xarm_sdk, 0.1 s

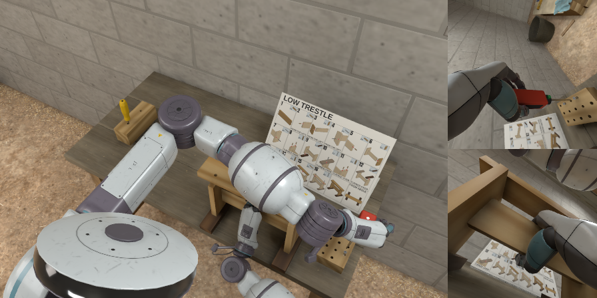R 660 1 100, 98 5 -19, 19 1 98, 22, tips 22 30 149, 30 80 151, 5 65 151. L 633 -324 253, 70 10 -71, -16 99 -2, 35, tips 18 -28 153, 32 -82 154, 3 -85 155. Base. Camera 7 -301 1222, 53 36 -77, 52 -85 -4
right.set_servo_cartesian([659.6, 1.1, 100.3, 101.2, -0.2, 93.0])
right.set_gripper_position(159)
right.move_thumb(21.9, 29.9, 149.4)
right.move_index(30.1, 79.9, 150.7)
right.move_middle(5.5, 65.4, 151.0)
left.set_servo_cartesian([632.5, -324.4, 253.4, -178.6, 44.7, -169.7])
left.set_gripper_position(248)
left.move_thumb(18.0, -28.1, 152.8)
left.move_index(32.5, -81.6, 154.3)
left.move_middle(3.4, -84.7, 154.6)
base.move(0.0, 0.0, 0.0)

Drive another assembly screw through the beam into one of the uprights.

right.set_servo_cartesian([659.4, 1.1, 100.1, 101.8, -0.2, 93.0])
right.set_gripper_position(51)
right.move_thumb(23.9, 70.9, 135.4)
right.move_index(29.8, 65.7, 147.6)
right.move_middle(6.5, 58.4, 149.0)
left.set_servo_cartesian([632.4, -324.3, 278.4, -178.9, 44.7, -170.0])
left.set_gripper_position(144)
left.move_thumb(23.9, -78.2, 132.7)
left.move_index(29.7, -52.6, 142.9)
left.move_middle(5.3, -66.8, 148.1)
